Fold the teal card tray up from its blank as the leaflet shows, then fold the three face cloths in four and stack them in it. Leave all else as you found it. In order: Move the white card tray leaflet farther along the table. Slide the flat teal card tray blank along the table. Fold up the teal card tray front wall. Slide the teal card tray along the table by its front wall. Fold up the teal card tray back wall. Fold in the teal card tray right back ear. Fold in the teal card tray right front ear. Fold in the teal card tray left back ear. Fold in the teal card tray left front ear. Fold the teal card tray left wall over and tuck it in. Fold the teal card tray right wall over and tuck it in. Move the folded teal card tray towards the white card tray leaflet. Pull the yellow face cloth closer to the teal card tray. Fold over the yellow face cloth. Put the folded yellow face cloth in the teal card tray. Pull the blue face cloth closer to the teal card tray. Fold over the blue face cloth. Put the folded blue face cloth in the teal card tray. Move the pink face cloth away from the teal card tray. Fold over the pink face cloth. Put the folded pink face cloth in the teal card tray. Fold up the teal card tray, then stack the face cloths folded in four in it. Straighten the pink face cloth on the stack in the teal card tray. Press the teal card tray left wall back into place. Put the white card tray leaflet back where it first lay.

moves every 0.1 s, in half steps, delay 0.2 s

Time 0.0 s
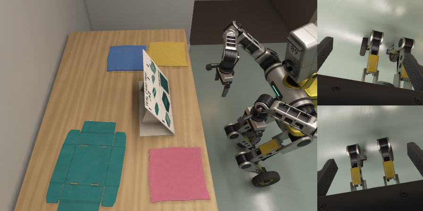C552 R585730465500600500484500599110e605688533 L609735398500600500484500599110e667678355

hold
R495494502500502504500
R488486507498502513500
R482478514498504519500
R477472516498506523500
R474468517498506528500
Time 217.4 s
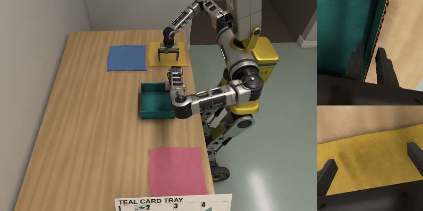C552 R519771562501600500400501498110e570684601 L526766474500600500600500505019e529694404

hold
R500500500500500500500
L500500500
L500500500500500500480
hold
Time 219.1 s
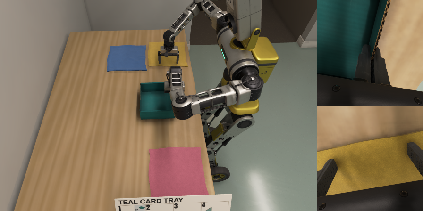C552 R519773561500600500400500499110e568684601 L523763471500600500600500505002e529692401

L453490445
L450494441e513486458
L449494439e514486460
R500500500 L452496438e516490461
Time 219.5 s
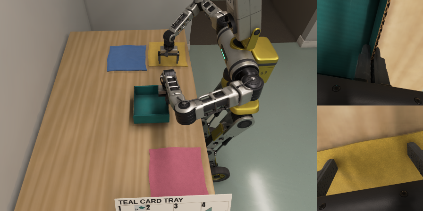C552 R519773561500600500400500499110e568684601 L513760459500600500600500505002e532689391

L455496437e516488461
L457498436
L461498433
L462498431
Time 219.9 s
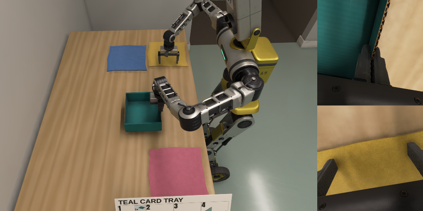C552 R519773561500600500400500499110e569685601 L504760445500600500600500505002e536687383

R500500500 L467500429
L472500427
L475500426
L475500426
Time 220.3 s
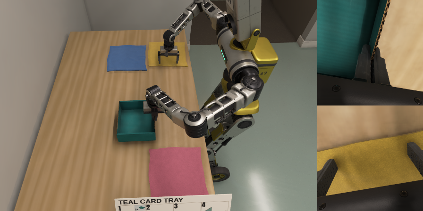C552 R519773561500600500400500499110e569685601 L496759429500600500600500505002e541686375

L478500425e522490473
L480502426
L480502426
L483504423
